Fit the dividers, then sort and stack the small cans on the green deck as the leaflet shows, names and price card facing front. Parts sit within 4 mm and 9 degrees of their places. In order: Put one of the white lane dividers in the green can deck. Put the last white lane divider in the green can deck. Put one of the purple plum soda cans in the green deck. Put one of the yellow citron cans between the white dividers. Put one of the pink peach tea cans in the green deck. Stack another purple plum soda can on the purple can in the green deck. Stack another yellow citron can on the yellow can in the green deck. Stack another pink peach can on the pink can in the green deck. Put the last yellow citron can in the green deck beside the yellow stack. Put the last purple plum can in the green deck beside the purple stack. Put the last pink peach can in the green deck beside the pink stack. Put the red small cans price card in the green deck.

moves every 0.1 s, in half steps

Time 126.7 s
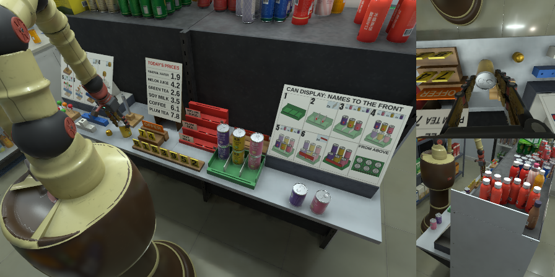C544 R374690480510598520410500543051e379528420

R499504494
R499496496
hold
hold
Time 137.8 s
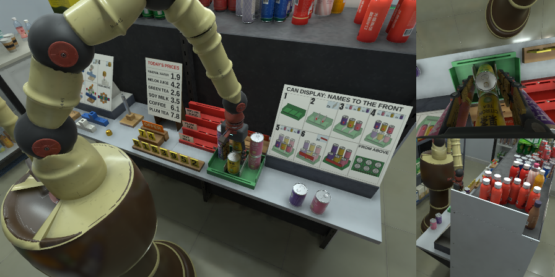C544 R513685412500600500415500553063e468523389

hold
hold
R498482498
R498464498
R501448494500502498500
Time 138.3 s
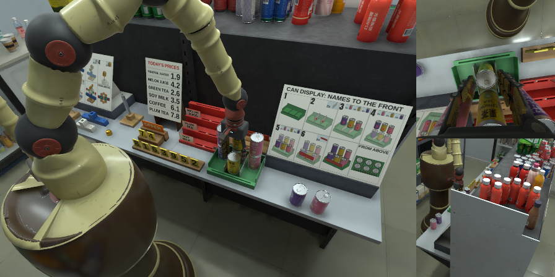C544 R513682412500600500415500553063e467521388

R504448487500508500500
R517464469500520500500
R533484452500534500500
R549496436500550500500
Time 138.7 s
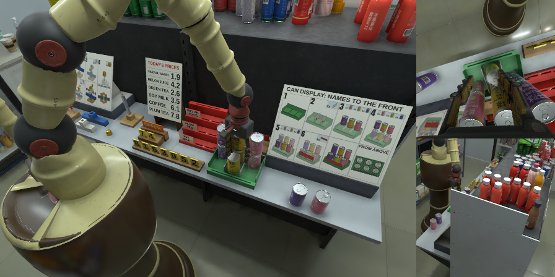C544 R518675404500600500426500568063e465517383

R560496430500562500500
R560496434500570500500
R556496445500572500500
R550496458498572500500
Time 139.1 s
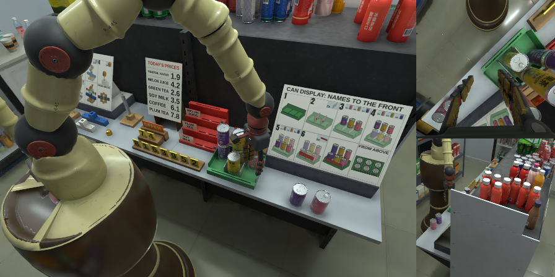C544 R531675392499600501468499595063e471520375

R545496467498572500500
R547494474498574498500
R545496479500574498500
R544496481500574498500
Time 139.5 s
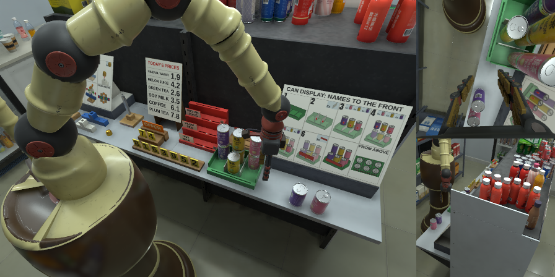C544 R541675386499600500521500598063e476523371

R541496479500574498500
R543494479500574498500
R544496481500574498500
R544496481500574498500
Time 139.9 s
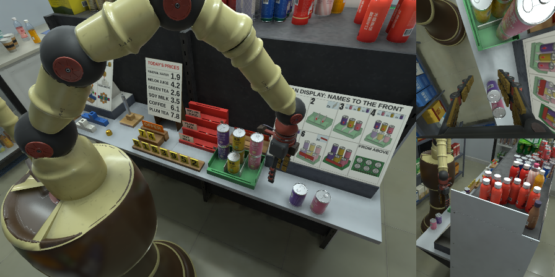C544 R551675382500600500568500573063e480527369

R542496481500574500500
R544496481500572500500
R542496481500572498500
R542496481500574498500
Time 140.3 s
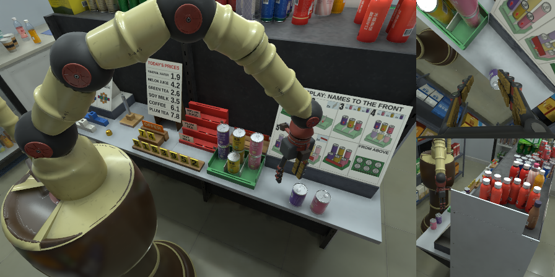C544 R561675378500600500596500528063e484532367

R541494479500574498500
R541496479500572498500
R542498481500568498500
R530508487500556498500
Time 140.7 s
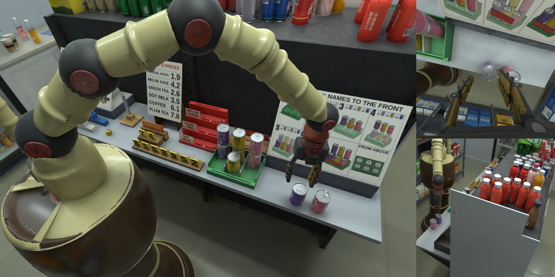C544 R569675375499600500599501483063e489537364

R521518491500540498500
R507526495500520498500
R500524498
R496514501
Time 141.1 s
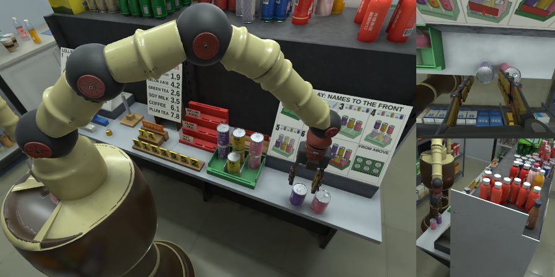C544 R572681373500600500594500465063e491543364

hold
R496496501500500500500
hold
hold
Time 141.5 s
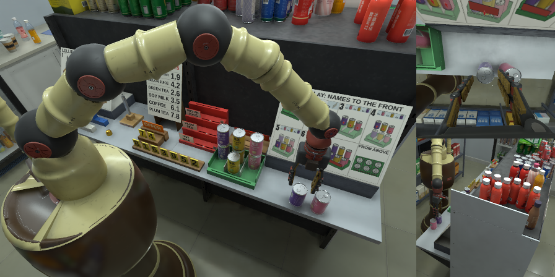C544 R572681374500600500594500465063e492543364

R498508498
R496518499
R494530499
R498530500
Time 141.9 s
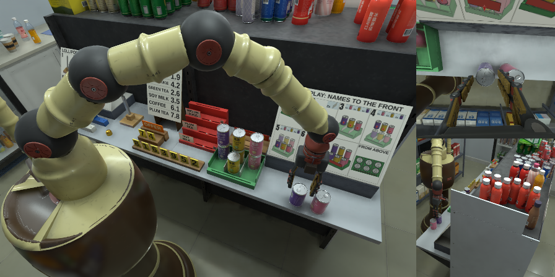C544 R572686373500600500594500465063e493546364

R496528501
R496520501500500500481
R496508501
Re510506500
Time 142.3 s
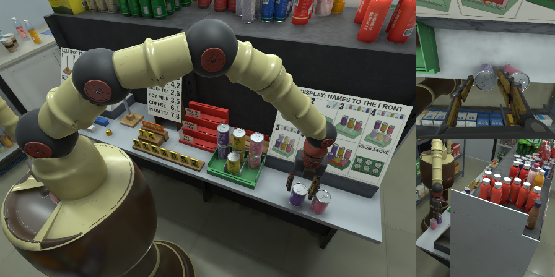C544 R572690374499600500594501465063e494549364

hold
R496498499
hold
hold
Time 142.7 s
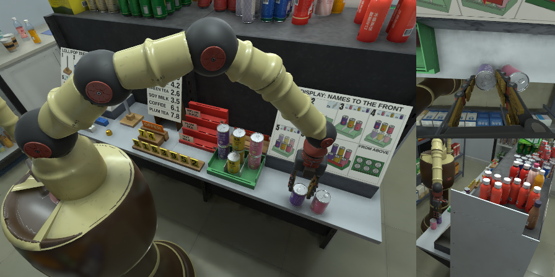C544 R572690374500600500594500465051e495549364

hold
R496494499
R496480499
R496460501
R498426500
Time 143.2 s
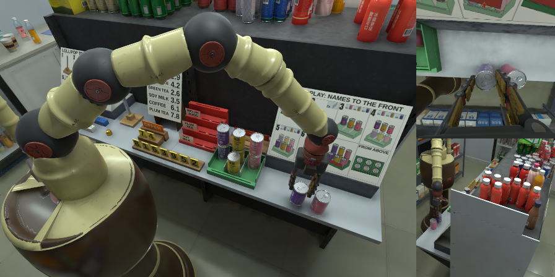C544 R572686373499600500594500465050e494547364

R496400501
R494384503500494498500
R487384506500486500500
R474398514500468502500
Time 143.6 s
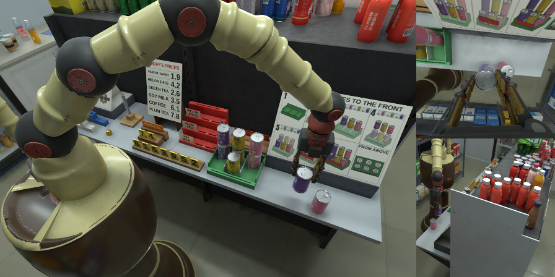C544 R570663374501600500596499472050e486533364

R463416522500450502500
R452446530500436500500
R446466533500428500500
R442484533500424502500
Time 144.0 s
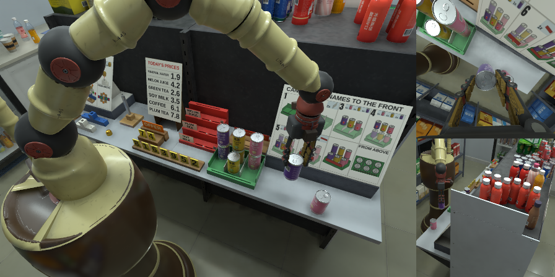C544 R561654380501600500598499519050e478521366

R444492531500424502500
R444496531500424502500
R444494533500424500500
R442494533500424500500
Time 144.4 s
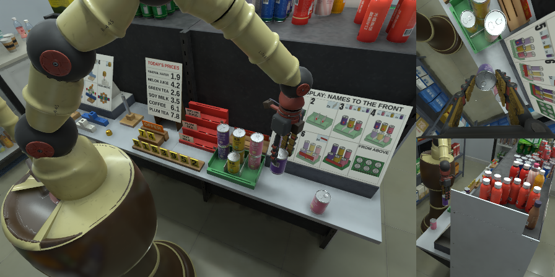C544 R550654387501600500574499568050e472516369

R440494534500424500500
R442496531500424502500
R442496531498424502500
R444496533500424500500
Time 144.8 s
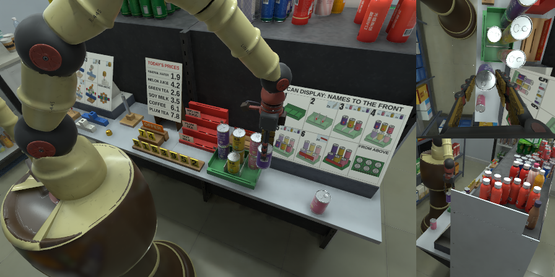C544 R539654393500600500534500594050e466512372

R442496533500424500500
R440496532500424502500
R442494533500424502500
R442494533500424500500
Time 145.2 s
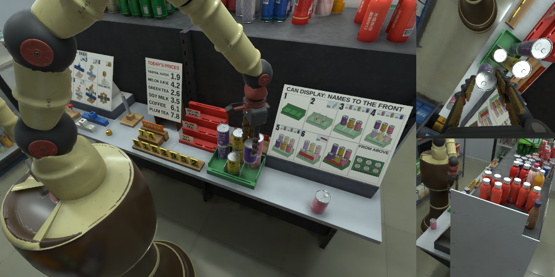C544 R526654401500600500472500596050e459508376

R442496531500424500500
R442496531500424500500
R442494531500424502500
R442494533500424502500
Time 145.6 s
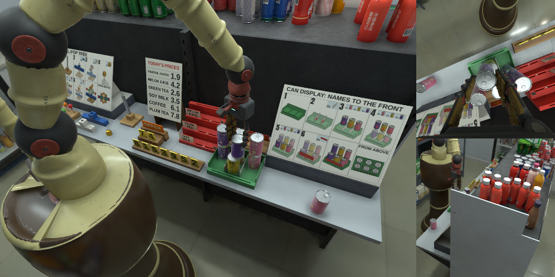C544 R516654407500600500431500572050e453505379

R442496531500424500500
R442500531500424500500
R442504531500426500500
R446520531500428500500
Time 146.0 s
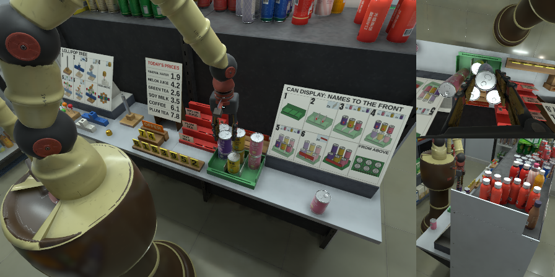C544 R505655413501600500403501525050e447503382

R450540528500432502500
R461564522500448502500
R476576516500466500500
R487582508502482500500
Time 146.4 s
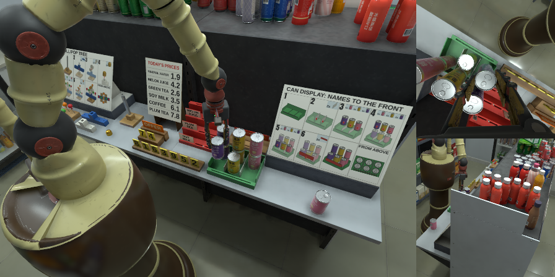C544 R497667419500600499401500487050e450509389

R497578505502492500500
R498560500
R500540500
R498516498
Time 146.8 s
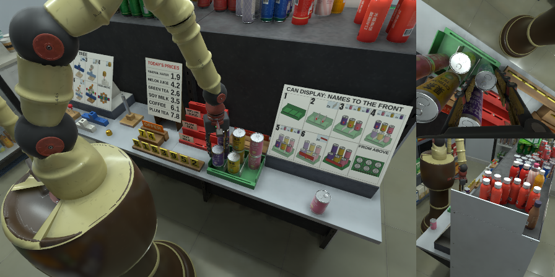C544 R497682420500600500401500483050e457518394

R497502496
hold
R498496498
hold
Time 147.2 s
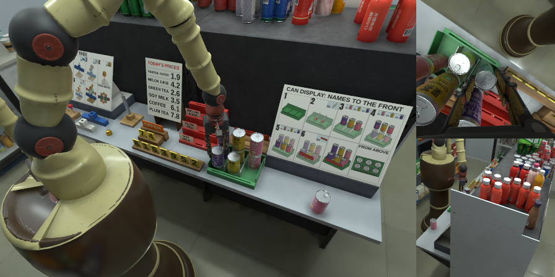C544 R496682419500600500401500483050e458518394

R500500498
R501504496500498500500
R499506496
R500506498
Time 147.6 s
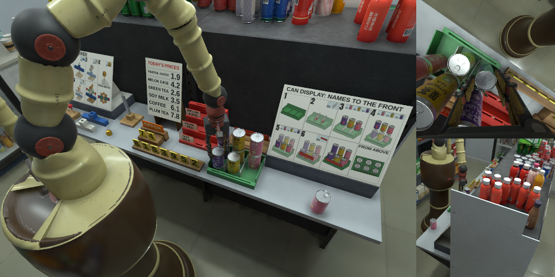C544 R497684419500600500402500482050e459519394

R500506498
R498506498500500500515
R498502498500500500513
hold
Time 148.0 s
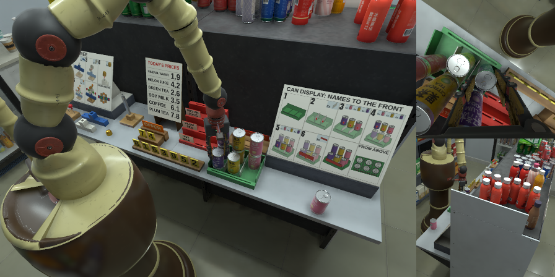C544 R497685419500600500402500482051e460520395

hold
hold
hold
hold
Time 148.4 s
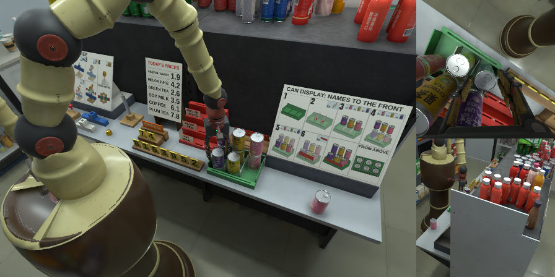C544 R497685419500600500402500482064e460521395

hold
hold
hold
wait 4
R499496496
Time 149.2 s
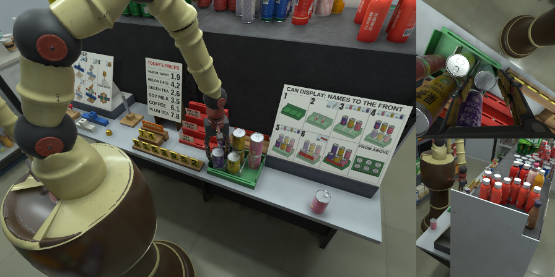C544 R497685419500600500402500482064e460521395

hold
hold
hold
R498482500
R498462500
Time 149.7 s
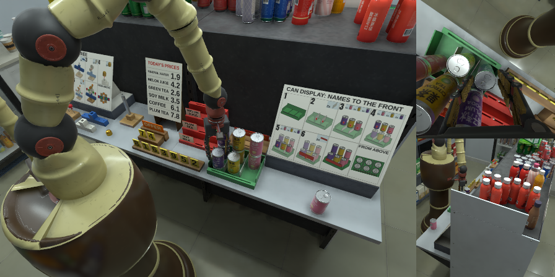C544 R497683419500600500402500482064e459520394

R500432500
R497410496
R503396495500502500500
R511394490500504500500
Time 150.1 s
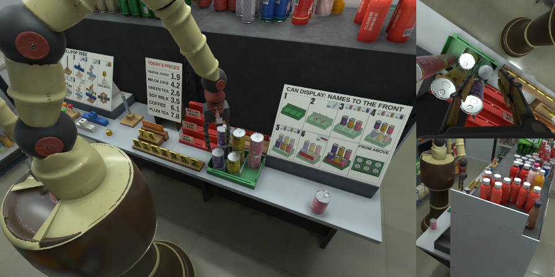C544 R497665418500600500401500483064e450509389

R529402481500510500500
R548418470500516502500
R570444459498522502500
R587464448498526500500
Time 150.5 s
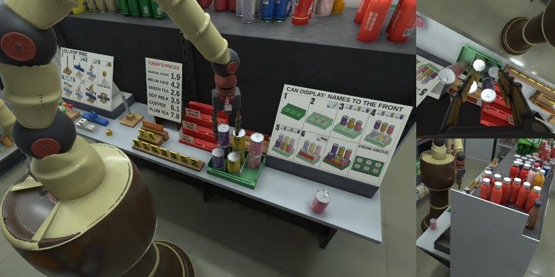C544 R509650412500600500400500495064e446502381

R594484443498528500500
R594494443500530500500
R592498443500530500500
R592496441500530498500
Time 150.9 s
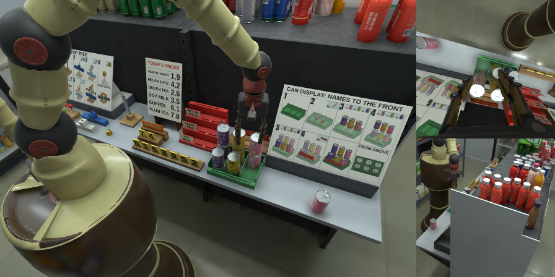C544 R529649401499600501401499516064e456506375

R592496441498530498500
R592496443498530498500
R593498445500530498500
R593496445499530496500
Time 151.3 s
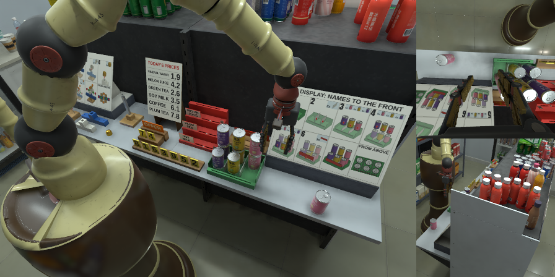C544 R546649390499600501406499535064e467513370

R590496443500530498500
R591496445498530498500
R591496445498528498500
R591498445499528496500
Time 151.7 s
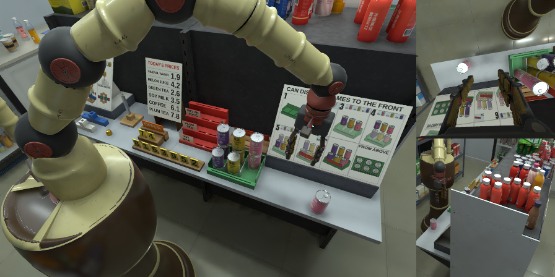C544 R566649379499600500416499554064e479523365

R589506446499530496500
R585516448500528498500
R572538456500524498500
R558560467500518498500
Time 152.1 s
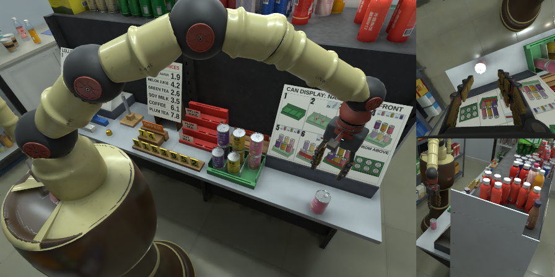C544 R586655367499600501429499571064e490538360

R533578479500512498500
R517584489499506496500
R503584495
R496580501
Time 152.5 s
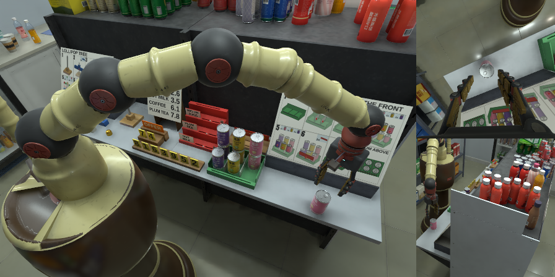C544 R590673365499600500433499574064e497552358

R494560501500500498500
R496538501
R498514500
hold
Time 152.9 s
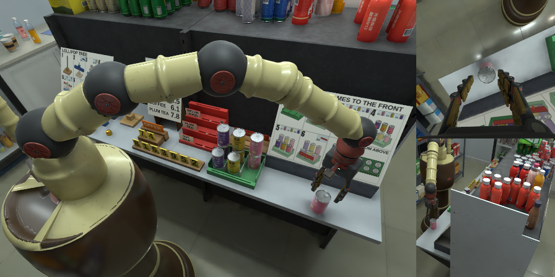C544 R590681365500600500433500574064e499558359

hold
hold
hold
R496496501
R494496501
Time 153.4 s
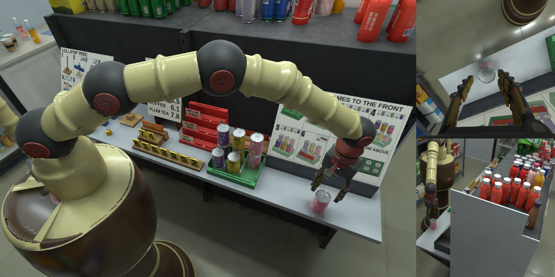C544 R590681365500600500433500574064e499558359

hold
hold
hold
R494506503
R492516503
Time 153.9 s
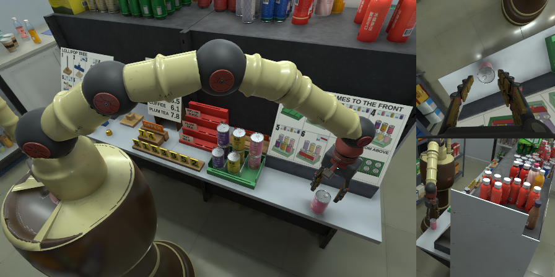C544 R590681365500600500433500574064e499558359

R492528503
R494530501
R494528501
R496520501500500500481
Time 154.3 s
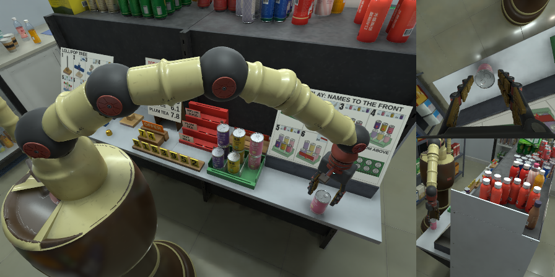C544 R589688365500600500433500574064e500562359

hold
R496500499
hold
hold
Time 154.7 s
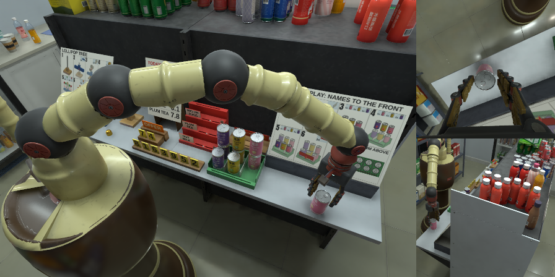C544 R589690365500600500433500574059e500563359

hold
hold
hold
R496494501
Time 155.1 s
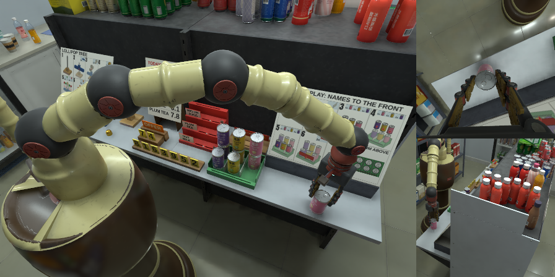C544 R589689365500600500433500574051e500563359

R496478501
R496458501
R492428503500496498500
R483412509500492498500
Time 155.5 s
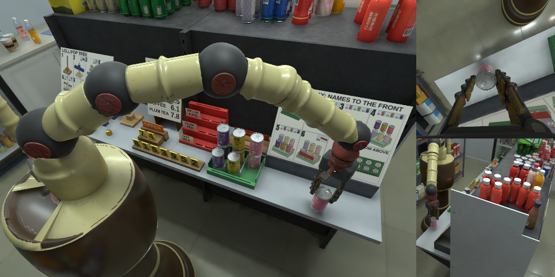C544 R589683366500600500432500573050e498557359

R463420520500484500500
R442444533500474502500
R420472547498464502500
R410486557500456502500
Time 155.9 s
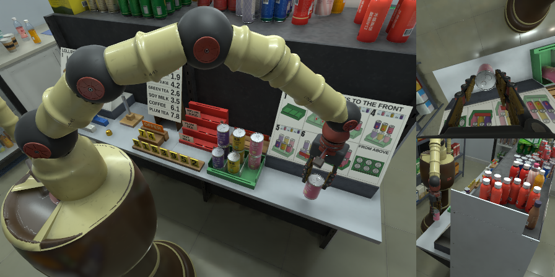C544 R581672371501600500422500563050e491542363

R400496560500452502500
R400496558500452502500
R398494559500452502500
R398494559500450502500
